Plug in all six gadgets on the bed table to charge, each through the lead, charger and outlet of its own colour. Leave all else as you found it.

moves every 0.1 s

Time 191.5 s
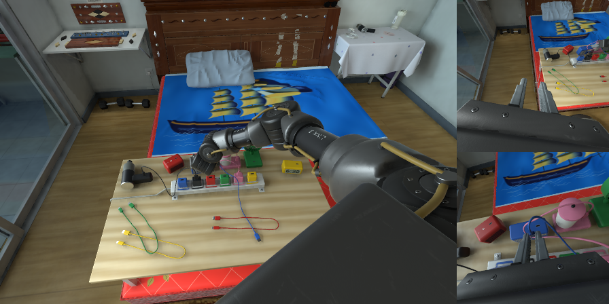C548 R475683405490575566599500514011e536592357 L357615296499562578597519486025e349550182 E465548

R501501504
R502503508
R504505513
R504507516501500500500
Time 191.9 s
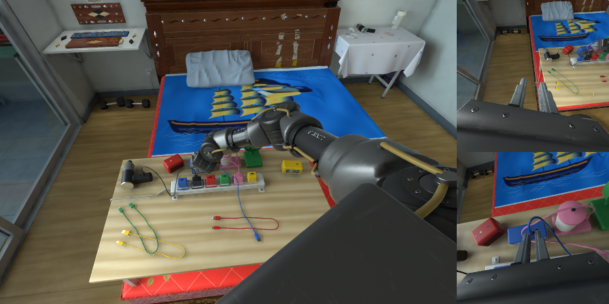C548 R476684408490575566599500514011e535592357 L357615296499562578597519486025e349550182 E465548

R504508515
R503508512
R502506507
R501505503
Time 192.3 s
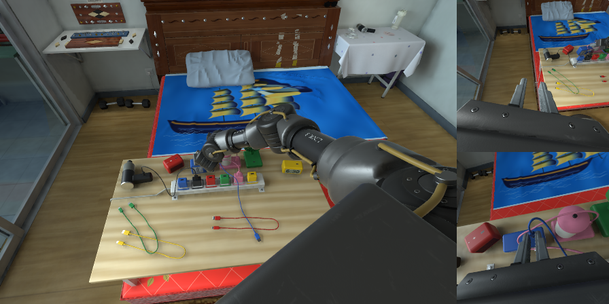C548 R477687413490574566599500514011e534594356 L357615296499562578597519486025e349550182 E465548

R501505501
R500506500
R500506500
R500506500
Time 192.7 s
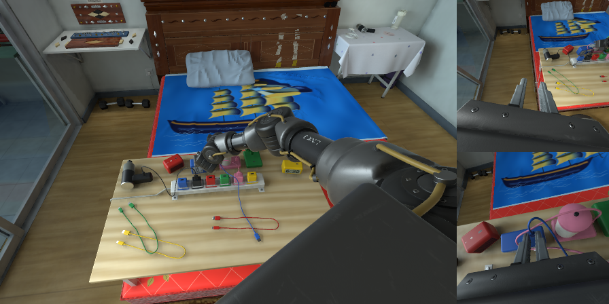C548 R477689413490574567599500514011e533595355 L357615296499562579597519486025e349550183 E465548

hold
hold
hold
R500506500
R500508500
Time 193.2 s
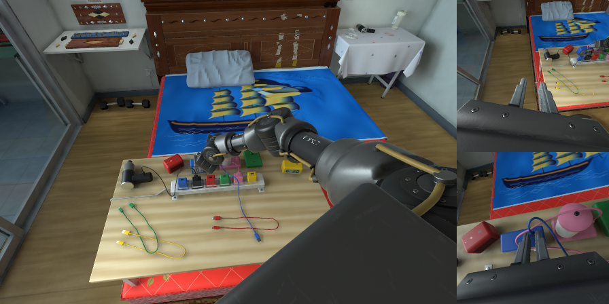C548 R477690413490573567599500514011e532596355 L357615296499562579597519486025e349550183 E465548

R500509500
R500510500
R500510500498499499500
hold
